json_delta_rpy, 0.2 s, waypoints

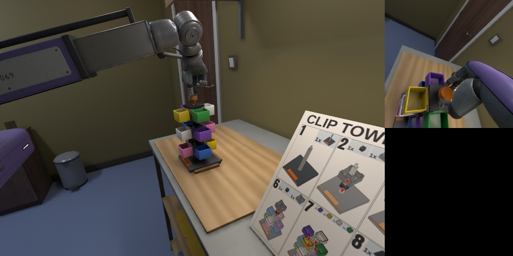R 700 17 272, 0 1 -100, 47 88 0, 24, tips 16 26 122, 24 65 123, 6 66 123, -9 31 76, -18 31 67. Base. Camera 451 -603 395, 33 88 -34, 92 -39 -10

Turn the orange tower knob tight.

{"arm": {"position": {"x": 0.3, "y": -0.4, "z": 0.1}, "rotation": {"roll": -0.1, "pitch": 0.0, "yaw": -16.5}, "grip": 0.10, "thumb": {"thumb_x": 0.1, "thumb_y": 15.6, "thumb_z": -4.5}, "index": {"index_x": -1.7, "index_y": -8.6, "index_z": -1.7}, "middle": {"middle_x": -0.1, "middle_y": -6.0, "middle_z": -1.9}, "ring": {"ring_x": 0.0, "ring_y": -1.0, "ring_z": -3.9}, "little": {"little_x": 2.0, "little_y": 0.0, "little_z": -3.9}}, "base": {"forward": 0.0, "left": -0.2, "turn_left": 0.0}}
